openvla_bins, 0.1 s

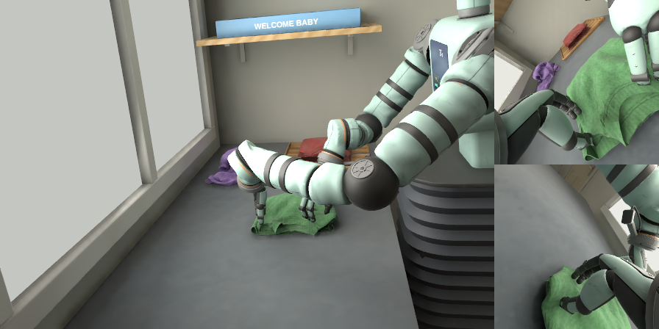R 175 120 1072, 9 94 33, -83 25 -50, 36, tips 13 15 104, 18 63 106, 4 64 105. L 35 127 1093, 9 94 32, -3 32 -95, 36, tips 12 -15 104, 18 -64 105, 4 -64 105. Base. Camera 1290, -9 -94 -32

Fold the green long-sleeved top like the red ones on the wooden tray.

129 133 130 128 128 128 112 128 128 128 128 128 128 128 128 128 129 132 129 128 128 128 115 128 128 128 128 128 128 128 128 128 128 128 128
